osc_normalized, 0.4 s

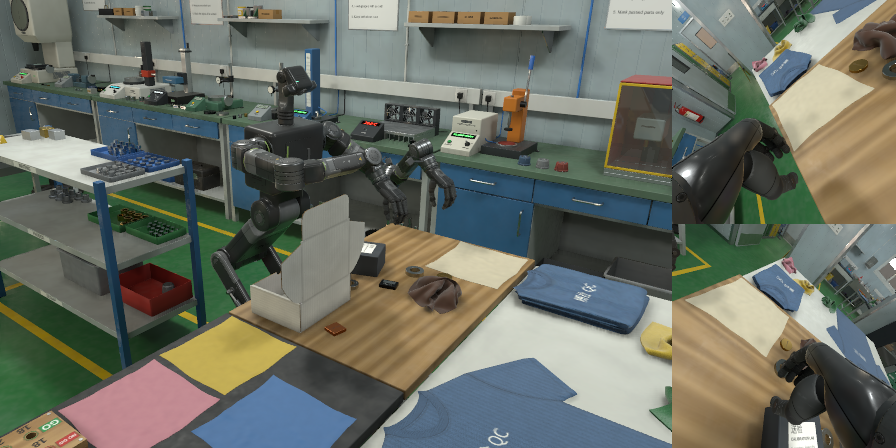R 541 1 973, -1 -1 -100, 100 6 -1, 30, tips 15 25 124, 21 69 125, 4 70 125, -13 70 122, -28 71 109. L 562 269 959, 2 -1 -100, -100 2 -2, 30, tips 15 -25 125, 21 -69 125, 4 -69 125, -13 -70 122, -28 -72 109. Base. Camera 1576 -1503 1659, -61 70 -36, 75 66 1

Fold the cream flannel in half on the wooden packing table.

[0.115, 0.197, -0.057, 0.000, 0.000, 0.000, 0.39, 0.000, 0.000, 0.000, 0.000, 0.000, 0.000, 0.000, 0.000, 0.000, 0.000, 0.000, 0.000, 0.000, 0.000, 0.000, -0.033, -0.016, 0.017, 0.001, 0.035, 0.095, 0.37, 0.000, 0.000, 0.000, 0.000, 0.000, 0.000, 0.000, 0.000, 0.000, 0.000, 0.000, 0.000, 0.000, 0.000, 0.000, 0.000, 0.000, 0.000]
